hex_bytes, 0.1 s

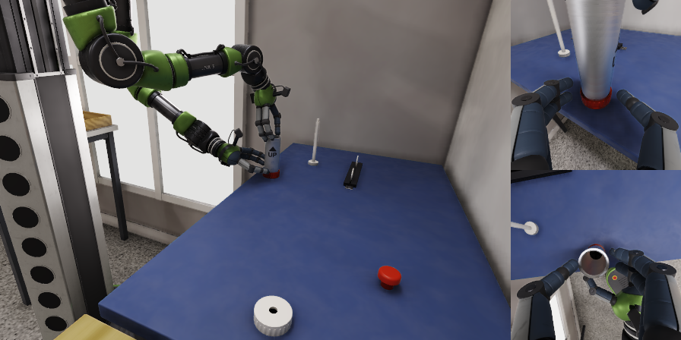R 63 222 885, 26 96 -13, -45 1 -89, 52, tips 0 -34 144, 12 35 146, -12 36 147. L 39 330 886, 94 34 10, 7 9 -99, 64, tips 0 39 145, 12 -41 147, -12 -42 147. Base. Camera 366, 1 37 93, 100 -4 0

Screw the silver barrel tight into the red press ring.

85D90983B8008008007278007F18008008008008008008008617557EA7BD8A67A97D48007E480C80081A80280081F802800800800
